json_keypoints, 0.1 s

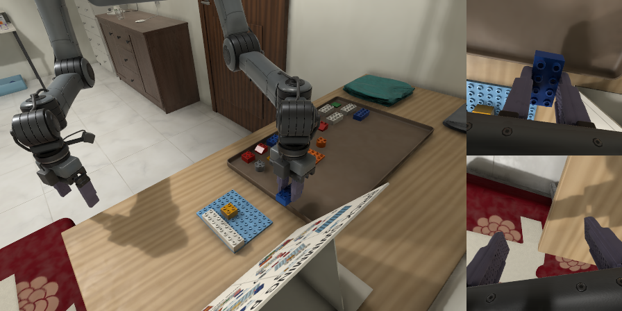R 483 -180 78, 0 0 -100, 50 87 -1, 94. L 554 361 71, -1 0 -100, 82 57 -1, 30. Base. Camera 1018 210 560, -79 3 -61, 10 99 -7
{"right": {"points": [483.4, -179.2, 198.2, 454.4, -229.1, 78.6, 511.5, -130.4, 77.8]}, "left": {"points": [554.9, 360.9, 190.5, 574.6, 375.1, 70.3, 533.2, 346.2, 70.7]}, "base": [0.0, 0.0, 0.000]}

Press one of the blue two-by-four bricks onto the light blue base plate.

{"right": {"points": [483.2, -179.6, 198.4, 454.2, -229.4, 78.7, 511.2, -130.7, 78.1]}, "left": {"points": [586.8, 307.4, 185.5, 604.3, 319.0, 65.5, 569.4, 295.1, 65.5]}}
